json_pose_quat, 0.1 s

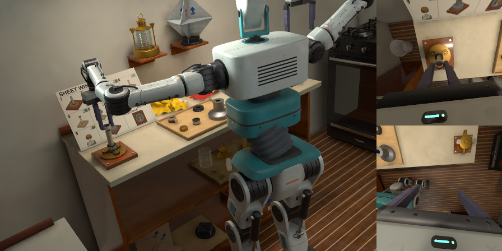R 311 -402 1217, 0 0 -100, 0 -100 0, 128. L 361 573 1008, 0 0 -100, 24 -97 0, 34. Base. Camera -1112 752 1648, 84 -31 -44, -40 -90 -13
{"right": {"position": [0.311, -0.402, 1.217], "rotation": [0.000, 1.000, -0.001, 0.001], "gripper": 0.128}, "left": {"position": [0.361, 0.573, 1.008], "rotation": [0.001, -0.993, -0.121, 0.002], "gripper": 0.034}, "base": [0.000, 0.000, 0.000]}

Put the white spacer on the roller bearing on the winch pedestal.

{"right": {"position": [0.311, -0.402, 1.218]}, "left": {"position": [0.361, 0.572, 0.995], "rotation": [0.001, -0.993, -0.121, 0.001], "gripper": 0.025}}
